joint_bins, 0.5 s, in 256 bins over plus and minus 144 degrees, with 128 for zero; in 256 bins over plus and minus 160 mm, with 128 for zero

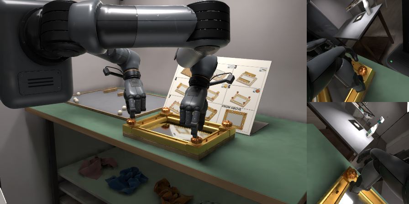R joints 79 57 -86 104 109 -106 -147, 467 -212 84, -1 -1 -100, -87 -49 2, 40, tips 17 7 120, 27 82 117, 6 43 75, -13 40 67. L joints 60 68 -72 131 99 -49 -39, 392 46 76, 0 -1 -100, 24 97 -1, 28, tips 18 -16 108, 27 -77 109, 6 -44 75, -13 -40 66. Torso joints 627. Base. Camera -112 -860 393, 53 81 -25, 84 -55 1

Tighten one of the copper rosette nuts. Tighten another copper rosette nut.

127 128 128 128 127 128 128 58 128 138 126 127 121 128 128 128 126 128 128 126 128 128 128 128 128 128 128 75 128 128 128 128 128 128 128 128 128 128 128 128 128 128 128 128
